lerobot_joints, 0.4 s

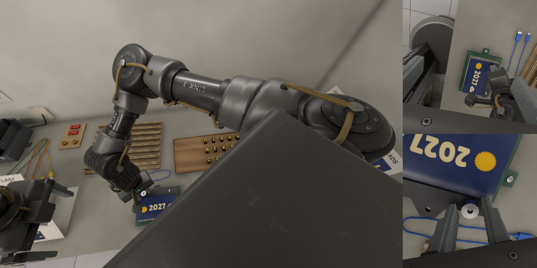R joints 86 -8 -128 100 -53 -10 -158, 383 -6 64, 0 0 -100, 10 99 0, 30. L joints 123 18 -117 140 -57 9 81, 356 149 318, 0 0 -100, 81 -59 0, 110. Torso joints 903. Base. Head -44 56. Camera 101 -49 736, 40 -39 -83, -69 -72 0
{"right_j1.pos": 85.7, "right_j2.pos": -7.8, "right_j3.pos": -128.3, "right_j4.pos": 99.6, "right_j5.pos": -53.1, "right_j6.pos": -10.3, "right_j7.pos": -158.5, "right_grip.pos": 27, "left_j1.pos": 122.6, "left_j2.pos": 17.7, "left_j3.pos": -116.9, "left_j4.pos": 139.6, "left_j5.pos": -56.8, "left_j6.pos": 8.8, "left_j7.pos": 80.9, "left_grip.pos": 100, "t1.pos": 902.5, "forward.pos": 0.0, "left.pos": 0.0, "turn_left.pos": 0.0, "pan.pos": -44.0, "tilt.pos": 56.0}

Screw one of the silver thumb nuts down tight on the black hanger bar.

{"right_j1.pos": 85.7, "right_j2.pos": -7.7, "right_j3.pos": -128.3, "right_j4.pos": 99.7, "right_j5.pos": -53.0, "right_j6.pos": -10.4, "right_j7.pos": -158.7, "right_grip.pos": 9, "left_j1.pos": 122.6, "left_j2.pos": 17.7, "left_j3.pos": -116.9, "left_j4.pos": 139.6, "left_j5.pos": -56.8, "left_j6.pos": 8.8, "left_j7.pos": 80.9, "left_grip.pos": 100, "t1.pos": 902.5, "forward.pos": -0.1, "left.pos": 0.0, "turn_left.pos": 0.0, "pan.pos": -44.0, "tilt.pos": 55.9}
